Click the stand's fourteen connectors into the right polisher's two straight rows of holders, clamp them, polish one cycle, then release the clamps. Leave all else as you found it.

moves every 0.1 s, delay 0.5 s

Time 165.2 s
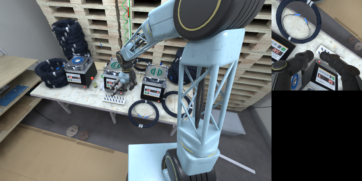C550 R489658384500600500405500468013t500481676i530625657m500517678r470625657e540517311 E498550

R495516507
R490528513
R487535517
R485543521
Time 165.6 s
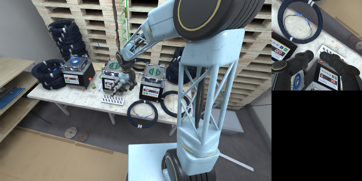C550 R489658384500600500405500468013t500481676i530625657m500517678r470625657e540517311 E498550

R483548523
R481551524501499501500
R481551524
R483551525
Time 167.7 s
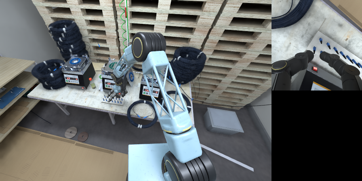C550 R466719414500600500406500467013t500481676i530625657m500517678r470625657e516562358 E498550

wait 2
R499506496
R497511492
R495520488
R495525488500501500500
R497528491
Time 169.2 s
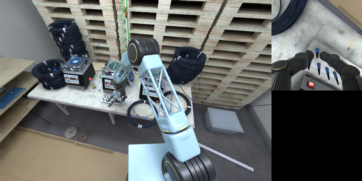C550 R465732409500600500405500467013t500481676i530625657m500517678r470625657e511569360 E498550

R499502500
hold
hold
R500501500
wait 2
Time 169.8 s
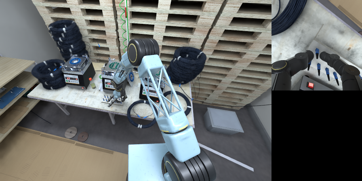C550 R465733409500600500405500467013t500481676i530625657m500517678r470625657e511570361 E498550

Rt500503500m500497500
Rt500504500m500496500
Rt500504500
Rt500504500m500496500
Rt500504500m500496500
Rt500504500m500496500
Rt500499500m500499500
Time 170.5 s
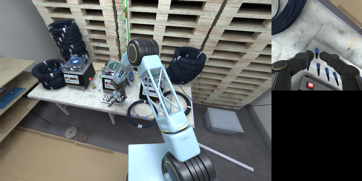C550 R465733409500600500405500467010t500482676i530625657m500516678r470625657e510570361 E498550

Rt500503498i500497502m500493497r500497502
Rt500508496i500493506m500487494r500493506
Rt500511495i500493506m500484492r500493506
Ri500492506m500485493r500492506
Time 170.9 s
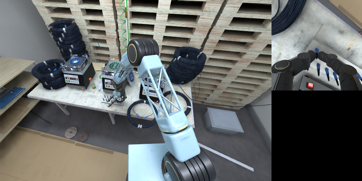C550 R465733409500600500405500467002t500486676i530625657m500512678r470625657e510570361 E498550

Ri500492506r500492506
Ri500492506r500492506
Ri500492505r500492505
Ri500492505r500492505
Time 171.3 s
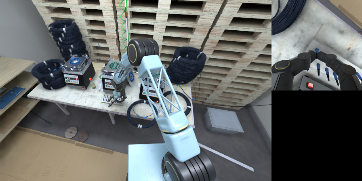C550 R465733409500600500405500467000t500487675i530620660m500510677r470620660e510570361 E498550

Ri500492505r500492505
R500497500i500492505r500492505
R500491500
R500481500
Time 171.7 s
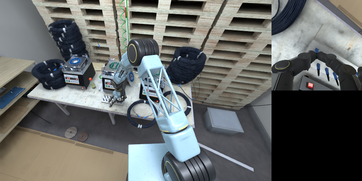C550 R465733409500600500405500467000t500488675i530611668m500510677r470611668e510570361 E498550

R501474500
R500468501
R501469500
R500480500
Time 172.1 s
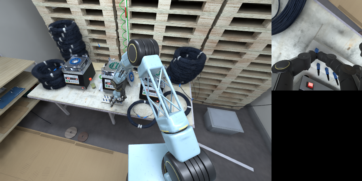C550 R465732409500600500405500467000t500488675i530601674m500510677r470601674e511570360 E498550

hold
hold
hold
hold
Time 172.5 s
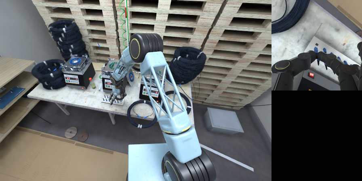C550 R465723409500600500406500467000t500488675i530599675m500510677r470599675e513563357 E498550

R506493501
R512484503
R521471505501500501500
R527464507501500502500
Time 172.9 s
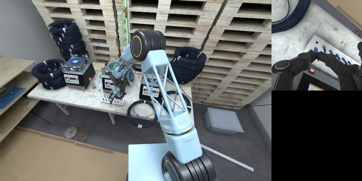C550 R465718409500600500405500467000t500488675i530599675m500510677r470599675e515560355 E498550

R532458508502501502500
R534456508502501502500e530466478
R533455507502501502500e530467475
R533455508502501502500
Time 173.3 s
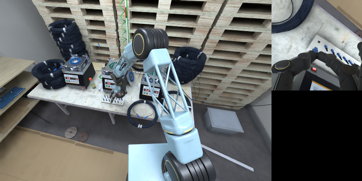C550 R468713409500600500406500467000t500488675i530599675m500510677r470599675e517558355 E498550

R534456508502501502500
R534455509502501502500
R534456508502501502500
R535457510502501502500
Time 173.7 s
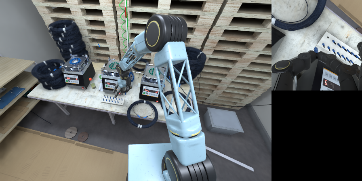C550 R480696413497600504405498468000t500488675i530599675m500510677r470599675e529545348 E498550

R536460513503501502500
R538463517503501503500
R540469522503501503500
R543474527502501503500
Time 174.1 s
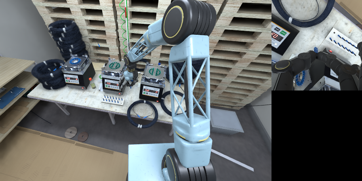C550 R492679416494600507405497469000t500488675i530599675m500510677r470599675e541534338 E498550

R543481531502500502500
R542487535503501502500
R542494537503501502500
R541499539503501503500
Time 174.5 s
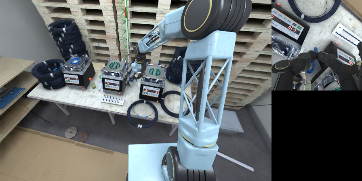C550 R508661422490599512405494470000t500488675i530599675m500510677r470599675e552526329 E498550

R541502540503501503500
R540503541504501503500
R540503540504501502500
R540504540503501502500
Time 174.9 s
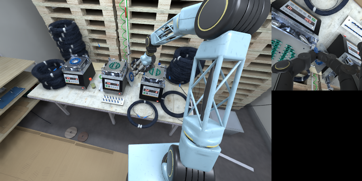C550 R526653434487598515405492471000t500488675i530599675m500510677r470599675e562526328 E498550

R540506541503501502500
R539507540
R533508534503500501500
R526507526
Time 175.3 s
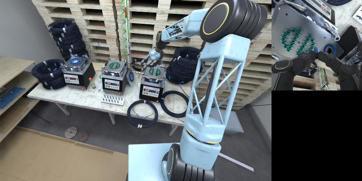C550 R542653451484597519405490471000t500488675i530599675m500510677r470599675e571533336 E498550

R517506517
R509504510501501500500
R503502504
R501501501
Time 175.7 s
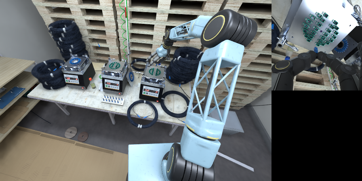C550 R558655467482596522405488472000t500488675i530599675m500510677r470599675e580543345 E498550

R500501500501500500500
hold
hold
hold
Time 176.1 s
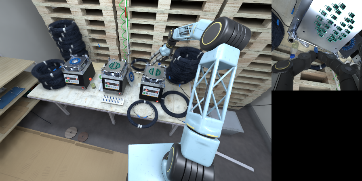C550 R564657473481595523405488472000t500488675i530599675m500510677r470599675e584550349 E498550

hold
R498505495
R496509490
R494513485500499501500
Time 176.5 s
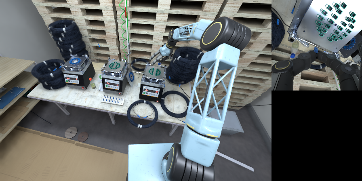C550 R564657474481595524405488472000t500488675i530599675m500510677r470599675e584550350 E498550

R493513484
R495512487499500501500
R496508491
hold
hold
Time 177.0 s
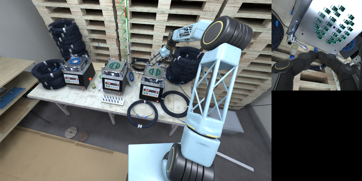C550 R563659471481595524405488472000t500488675i530599675m500510677r470599675e584549349 E498550

hold
hold
hold
R500504500
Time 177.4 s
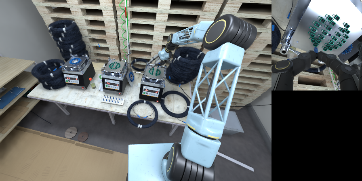C550 R561663466480595523405487472000t500488675i530599675m500510677r470599675e585547347 E498550

R499507499501499500500
R500507498
R501504498
R502502498
R501502498
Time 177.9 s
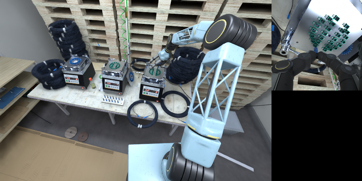C550 R561663466480595523405487472000t500488675i530599675m500510677r470599675e585547347 E498550

R501502497
R501501497499500499500
R500501501495500497500
R498500505491500495500
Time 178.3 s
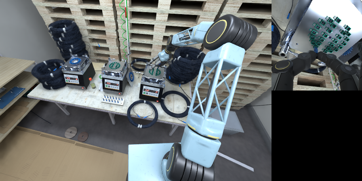C550 R561665466480595524405487471000t500488675i530599675m500510677r470599675e585547347 E498550

R495502508488500494500
R495502509487501493500
R495502509487501493500
R495502509488500493500
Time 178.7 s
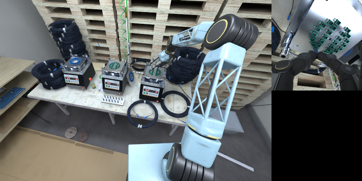C550 R562665465480595523405487471000t500488675i530599675m500510677r470599675e585547347 E498550

R497502506492500495500
hold
hold
R500500499
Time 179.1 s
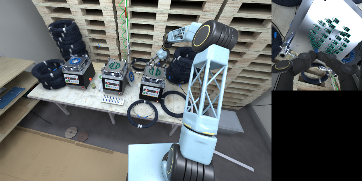C550 R561665467488599507404490473000t500488675i530599675m500510677r470599675e579553354 E498550

hold
hold
R500505500
R500509500
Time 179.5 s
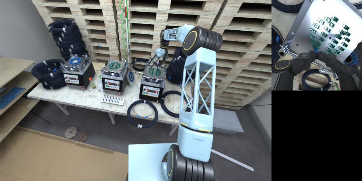C550 R560666469493600498404493474000t500488675i530599675m500510677r470599675e573561361 E498550

R500511500
R500511500
R500512499
R500513500
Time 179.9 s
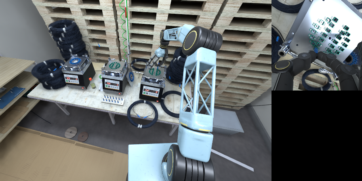C550 R560665469493600498404493474000t500488675i530599675m500510677r470599675e573560361 E498550

R501510500
hold
R501505500
R500501499
